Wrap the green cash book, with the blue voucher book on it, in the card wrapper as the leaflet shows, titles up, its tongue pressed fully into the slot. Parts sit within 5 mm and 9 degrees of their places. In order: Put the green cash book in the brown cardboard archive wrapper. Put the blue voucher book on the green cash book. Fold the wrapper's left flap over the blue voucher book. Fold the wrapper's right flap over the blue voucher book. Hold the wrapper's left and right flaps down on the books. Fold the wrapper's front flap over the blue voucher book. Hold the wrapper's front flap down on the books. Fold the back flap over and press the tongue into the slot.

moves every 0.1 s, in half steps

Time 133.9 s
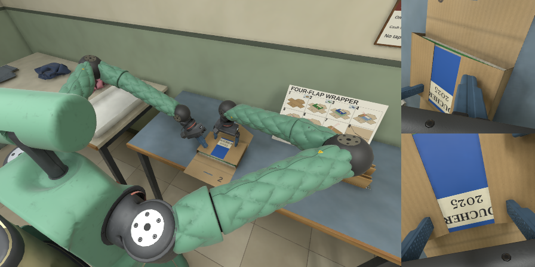C544 R524699437500600500413500550108e592609336 L497694425552580470431560540000e358605483

R498508499 L472468437511500520500e543434486
L475494428514500527500e574432481
L477506424518500529500
L474506422518500532500
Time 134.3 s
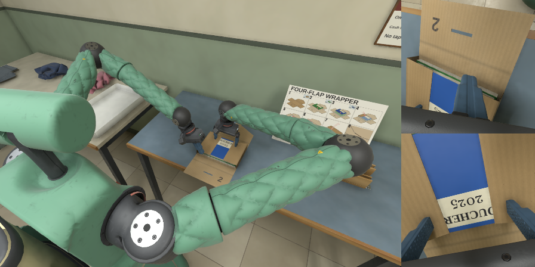C544 R524699437500600500413500550109e592609336 L492691410537590479422543545000e372589478

L471504423518500532500
L473504424517500531500e605448455
L476504423517498531500e611450449
L474506422517500531500e611460445
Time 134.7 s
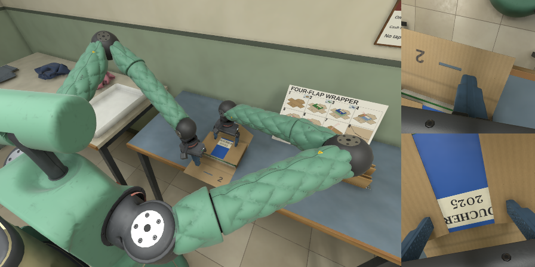C544 R524699437500600500413500550108e592609336 L487693394515598492414517548000e395576468

L477520433515500525500
L483536450512500519500
L487548471506500513500
L493548491
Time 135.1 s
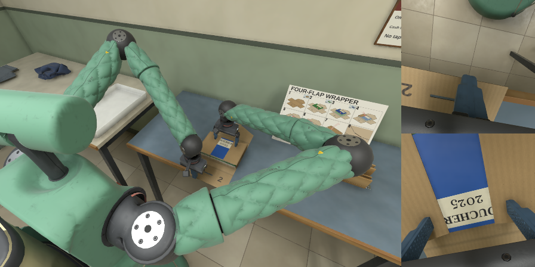C544 R524699437500600500413500550108e592609337 L483700382500600501413499549000e414574460

L498536499
L498522499
L498512499e508512502
L498506499
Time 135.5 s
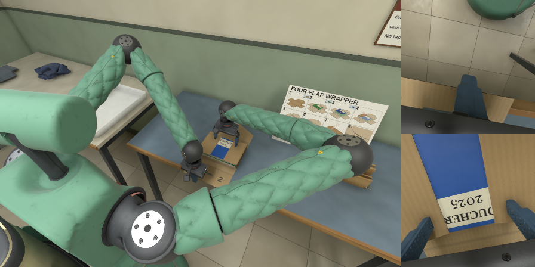C544 R524699437500600500413500550108e592609337 L483706382499600500413499549000e417578460

L498502499
hold
hold
hold
L502498504
